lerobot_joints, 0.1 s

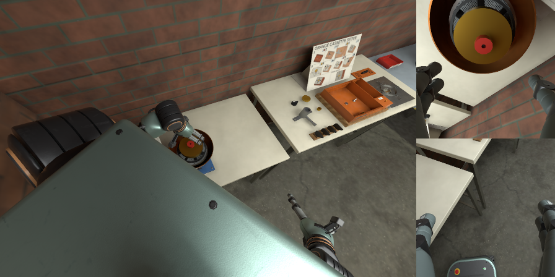R joints -45 -6 141 0 -50 89, 346 -228 312, 71 -1 -70, -7 -100 -6, 126, tips 0 -75 145, 12 74 147, -12 74 147. L joints -25 38 142 22 -94 -56, 333 315 327, 30 9 -95, -12 99 5, 112, tips 0 66 146, 12 -64 147, -12 -63 147. Torso joints 933. Base. Camera 103 40 916, 39 29 -87, 59 -81 0
{"right_j1.pos": -45.3, "right_j2.pos": -6.2, "right_j3.pos": 141.0, "right_j4.pos": -0.4, "right_j5.pos": -50.4, "right_j6.pos": 89.2, "right_grip.pos": 100, "right_thumb_x.pos": 0.0, "right_thumb_y.pos": -75.3, "right_thumb_z.pos": 145.4, "right_index_x.pos": 11.5, "right_index_y.pos": 74.2, "right_index_z.pos": 147.1, "right_middle_x.pos": -11.5, "right_middle_y.pos": 74.3, "right_middle_z.pos": 147.0, "left_j1.pos": -25.4, "left_j2.pos": 37.9, "left_j3.pos": 141.8, "left_j4.pos": 22.5, "left_j5.pos": -94.4, "left_j6.pos": -55.8, "left_grip.pos": 89, "left_thumb_x.pos": 0.0, "left_thumb_y.pos": 65.5, "left_thumb_z.pos": 145.6, "left_index_x.pos": 11.5, "left_index_y.pos": -63.5, "left_index_z.pos": 147.1, "left_middle_x.pos": -11.5, "left_middle_y.pos": -63.2, "left_middle_z.pos": 146.5, "t1.pos": 932.6, "forward.pos": 0.0, "left.pos": 0.0, "turn_left.pos": 0.0}

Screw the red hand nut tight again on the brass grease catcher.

{"right_j1.pos": -45.3, "right_j2.pos": -6.4, "right_j3.pos": 141.0, "right_j4.pos": -0.4, "right_j5.pos": -50.4, "right_j6.pos": 89.1, "right_grip.pos": 100, "right_thumb_x.pos": 0.0, "right_thumb_y.pos": -75.5, "right_thumb_z.pos": 145.3, "right_index_x.pos": 11.5, "right_index_y.pos": 74.1, "right_index_z.pos": 147.2, "right_middle_x.pos": -11.5, "right_middle_y.pos": 74.2, "right_middle_z.pos": 147.0, "left_j1.pos": -26.8, "left_j2.pos": 39.2, "left_j3.pos": 143.3, "left_j4.pos": 21.4, "left_j5.pos": -92.7, "left_j6.pos": -53.2, "left_grip.pos": 88, "left_thumb_x.pos": 0.0, "left_thumb_y.pos": 65.1, "left_thumb_z.pos": 145.6, "left_index_x.pos": 11.5, "left_index_y.pos": -63.3, "left_index_z.pos": 146.9, "left_middle_x.pos": -11.5, "left_middle_y.pos": -63.5, "left_middle_z.pos": 146.3, "t1.pos": 932.5, "forward.pos": 0.0, "left.pos": 0.0, "turn_left.pos": 0.0}
